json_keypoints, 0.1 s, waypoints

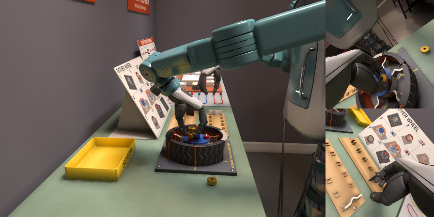R 381 -375 108, 0 0 -100, 94 34 0, 24, tips 15 27 124, 24 66 125, 6 66 125. L 451 78 81, 1 1 -100, 98 18 1, 17, tips 15 -32 124, 24 -64 125, 6 -64 125. Base. Camera 421 888 387, 13 -95 -27, -99 -13 -2
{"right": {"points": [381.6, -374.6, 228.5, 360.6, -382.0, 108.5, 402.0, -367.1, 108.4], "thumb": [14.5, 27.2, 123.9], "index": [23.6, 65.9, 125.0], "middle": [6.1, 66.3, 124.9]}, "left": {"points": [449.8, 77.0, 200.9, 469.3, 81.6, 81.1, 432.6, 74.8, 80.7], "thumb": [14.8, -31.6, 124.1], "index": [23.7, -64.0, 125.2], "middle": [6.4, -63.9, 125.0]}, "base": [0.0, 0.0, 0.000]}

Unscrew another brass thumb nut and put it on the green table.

{"right": {"points": [381.7, -373.7, 228.1, 360.6, -381.2, 108.1, 402.1, -366.3, 108.0], "thumb": [14.6, 27.0, 124.0], "index": [23.6, 66.2, 125.0], "middle": [6.1, 66.2, 124.8]}, "left": {"points": [449.9, 77.0, 200.9, 459.3, 84.8, 80.9, 441.5, 70.4, 80.8], "thumb": [16.8, -51.0, 117.7], "index": [22.7, -54.9, 122.3], "middle": [5.8, -57.1, 122.4]}, "base": [0.2, -0.2, 0.000]}
